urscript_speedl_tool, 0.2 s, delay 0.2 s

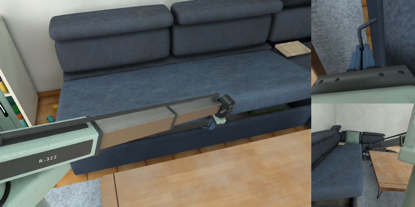R 311 1091 927, -21 97 9, -25 -14 96, 8. Camera 1485, -1 70 72, 100 1 0

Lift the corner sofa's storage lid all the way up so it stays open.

speedl(in_tool([0.037, 0.050, -0.226, 0.26, -0.03, 0.04]), a=5)
rq_move(254)
